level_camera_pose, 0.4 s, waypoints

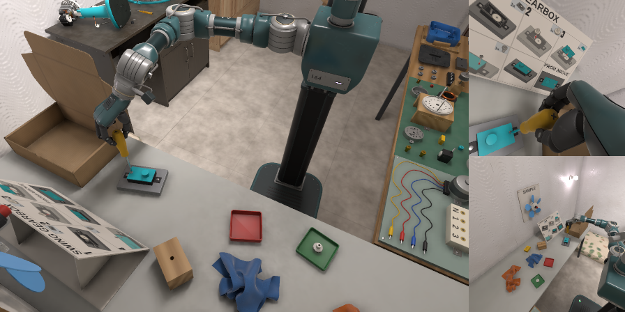R -312 651 609, -1 100 1, -79 0 -62, 19, tips 15 28 124, 24 63 125, 5 60 125, -10 43 55, -22 41 50. Base. Camera 1645, 4 76 65, 100 -5 0
R422663402499600501421500438019t500500500i500500500m500500500r500500500l500500500 B500500500

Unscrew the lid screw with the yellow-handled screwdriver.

R422662402500600501429500429004t505519495i497485495m500496499r500499500
